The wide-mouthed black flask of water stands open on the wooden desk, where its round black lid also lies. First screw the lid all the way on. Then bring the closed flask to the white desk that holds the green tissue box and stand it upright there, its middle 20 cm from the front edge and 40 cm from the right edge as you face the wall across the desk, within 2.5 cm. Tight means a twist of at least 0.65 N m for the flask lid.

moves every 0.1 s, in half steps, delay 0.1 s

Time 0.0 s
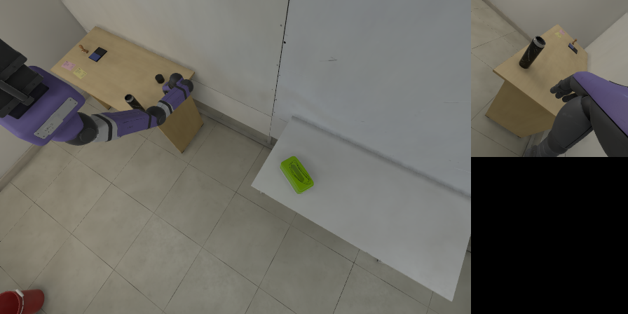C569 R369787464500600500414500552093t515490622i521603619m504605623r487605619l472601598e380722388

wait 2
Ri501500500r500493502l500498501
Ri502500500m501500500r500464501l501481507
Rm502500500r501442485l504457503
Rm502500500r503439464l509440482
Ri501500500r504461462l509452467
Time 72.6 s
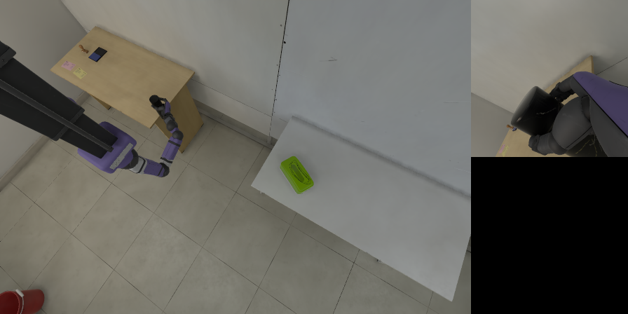C569 R329811472411499545545511589059t517507624i523580623m505581623r492529563l483530556e347831352

R407500547505504496500
R419510543
R434508536
R453504527
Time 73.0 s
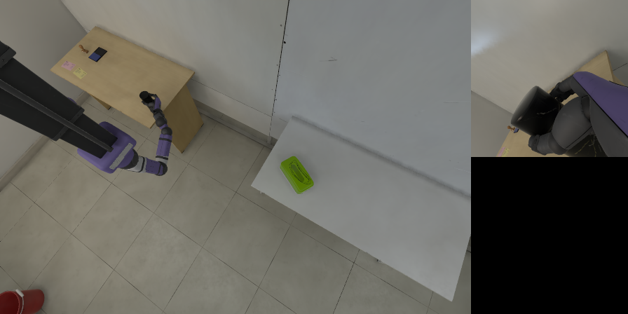C569 R311811481412500547546508588059t517507624i523580623m505581623r492529564l483530556e343831355

R471502518
R489500509
hold
hold
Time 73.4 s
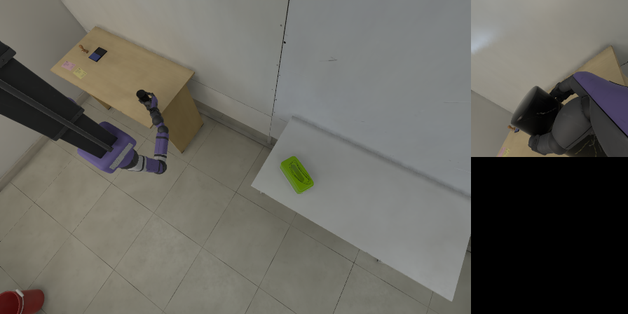C569 R306812484412500547547507588059t517507624i523580623m505581623r492529564l483530556e342831357

hold
hold
hold
R498496501t503540489m500480494
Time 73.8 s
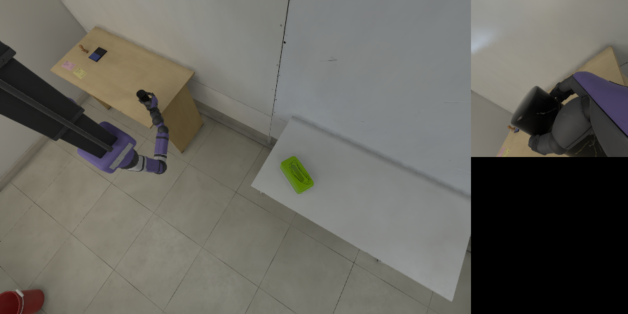C569 R306812484412500547547507588059t517507624i523580623m505581623r492529564l483530556e342831357

R498496504
hold
hold
hold
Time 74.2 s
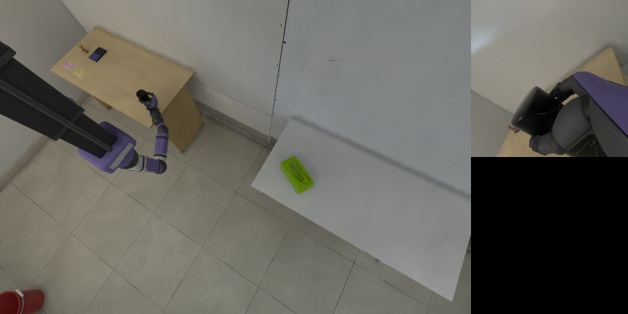C569 R306812485412500547547507588059t516507623i523580623m504581623r492529564l483530556e342831358

hold
R500502500497500500500
R500506500496500498500
R500508500
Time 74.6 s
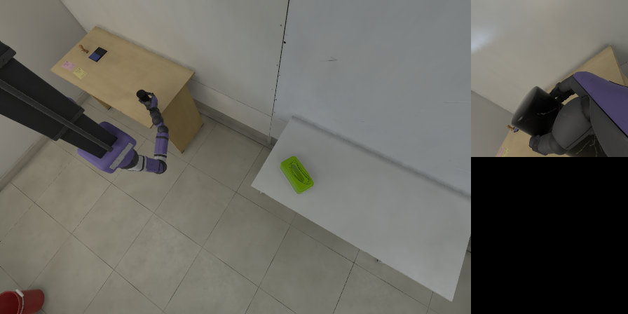C569 R306812485412501547547508588059t516507623i523580623m504581623r492529564l483530556e342831358

R500508503
R500508503
R498508501
R500510500
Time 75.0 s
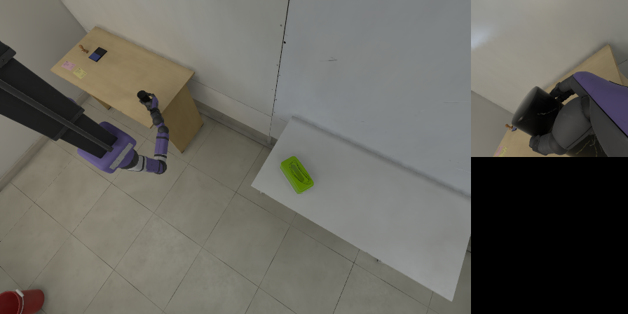C569 R306814485412501547547509588059t516507623i523580623m504581623r492529564l483530556e342831357

R500510500
R501510502
R500496500
hold
